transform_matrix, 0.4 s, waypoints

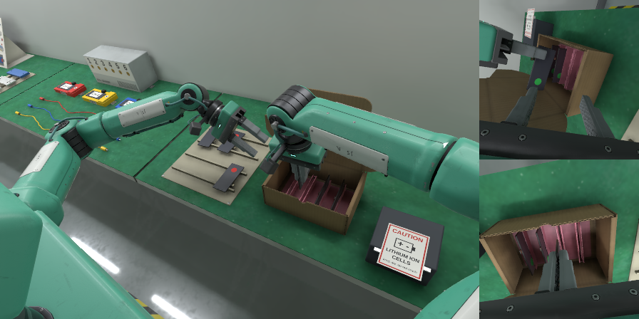R 565 -8 926, 14 0 -99, -11 99 -1, 3. L 585 129 949, 10 -84 -54, -10 53 -84, 61. Base. Camera 159 -241 1449, 50 52 -69, 60 -78 -16
right matrix: -0.984 -0.111 0.141 0.565 -0.112 0.994 0.003 -0.008 -0.141 -0.013 -0.990 0.926; gripper: 0.003
left matrix: -0.990 -0.098 0.102 0.585 -0.138 0.528 -0.838 0.129 0.028 -0.843 -0.536 0.949; gripper: 0.061
base: 0.000 0.000 0.000

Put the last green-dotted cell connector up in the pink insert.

right matrix: -0.981 -0.107 0.160 0.565 -0.108 0.994 0.006 -0.009 -0.160 -0.011 -0.987 0.884
left matrix: -0.983 -0.168 0.067 0.579 -0.178 0.835 -0.520 0.194 0.031 -0.523 -0.852 0.937
